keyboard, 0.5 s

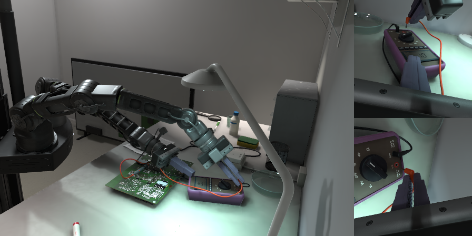R 226 473 762, 68 70 -22, 72 -69 5, 6. L 77 507 851, 78 25 -57, -59 0 -81, 0. Camera 566, 2 33 94, 100 -5 0

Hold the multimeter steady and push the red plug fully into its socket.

R> d2 f7 w2 j1 x6
